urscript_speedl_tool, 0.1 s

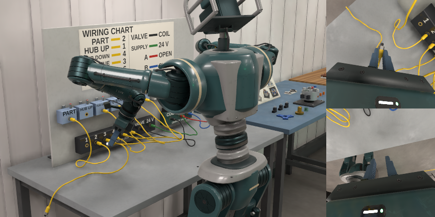R 218 446 1959, 19 97 -18, 67 0 74, 28. L -206 581 1661, -47 88 6, 13 0 99, 12. Base. Camera 723, 0 26 97, 100 1 0

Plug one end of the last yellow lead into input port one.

speedl(in_tool([0.000, 0.000, 0.000, 0.00, 0.00, 0.00]), a=5) # right
rq_move(191) # right
speedl(in_tool([0.129, 0.178, 0.104, -0.72, -0.04, 1.38]), a=5) # left
rq_move(255) # left
set_base([0.000, 0.000, 0.00])
